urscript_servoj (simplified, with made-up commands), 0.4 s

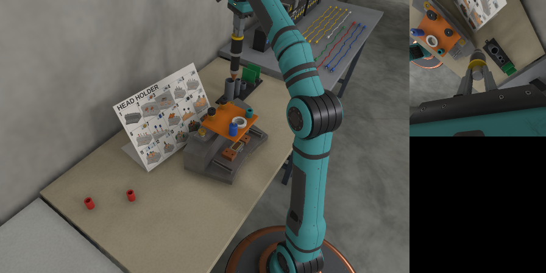R joints 0 13 57 0 111 85, 736 -1 439, 0 0 -100, 100 8 0, 23. Base. Camera -211 488 949, 65 -24 -72, -35 -94 1
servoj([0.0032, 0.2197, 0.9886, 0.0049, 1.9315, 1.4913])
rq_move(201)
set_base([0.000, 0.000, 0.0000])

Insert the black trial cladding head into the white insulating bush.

servoj([-0.0718, 0.0027, 1.2242, 0.0046, 1.9136, 1.5711])
rq_move(255)
set_base([0.000, 0.000, -0.0003])
